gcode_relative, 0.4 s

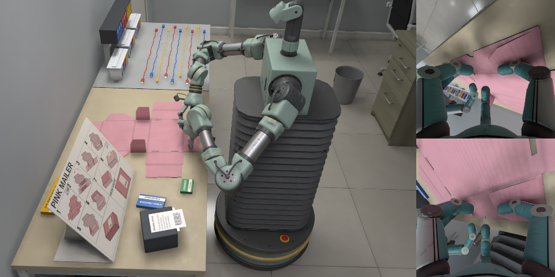R 411 27 30, 10 56 -82, -79 -46 -41, 46, tips 0 -31 133, 27 15 132, -27 15 133. L 408 91 32, 16 -54 -82, 4 84 -54, 47, tips 0 31 134, 27 -16 132, -27 -16 132. Base. Camera 340 1412 1105, -1 -77 -64, -100 -2 3

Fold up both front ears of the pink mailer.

T1 G91 G1 X8.9 Y-51.9 Z56.0 A-4.8 B1.7 C-0.6 S47.1
T1 M100 (index) 0.3 0.8 1.3
T2 G91 G1 X7.2 Y41.5 Z62.7 A6.8 B3.1 C0.3 S47.4
